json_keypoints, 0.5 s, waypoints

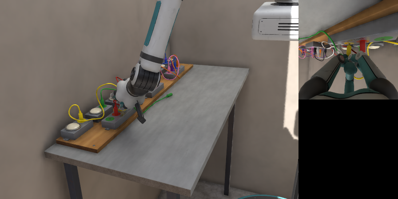R 584 263 80, 64 -50 -58, 74 19 65, 22, tips 0 22 111, -7 6 129, 1 12 143, 16 -18 83, -9 0 144. Base. Camera 78 1074 473, 41 -83 -38, -91 -42 -5
{"arm": {"points": [507.2, 323.1, 149.1, 568.4, 258.5, 65.8, 599.6, 266.6, 93.3], "thumb": [0.0, 22.4, 111.3], "index": [-6.9, 5.8, 128.8], "middle": [1.3, 11.7, 143.2], "ring": [15.5, -17.5, 83.0], "little": [-9.5, -0.3, 144.1]}, "base": [0.0, 0.0, 0.000]}

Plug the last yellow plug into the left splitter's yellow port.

{"arm": {"points": [508.2, 321.0, 156.5, 570.2, 257.4, 73.4, 599.1, 264.7, 98.5], "thumb": [0.0, 26.9, 106.0], "index": [-16.1, 5.2, 119.9], "middle": [-6.1, 0.8, 135.0], "ring": [12.3, -16.6, 93.0], "little": [3.2, 6.7, 134.9]}, "base": [0.1, -0.2, -0.001]}
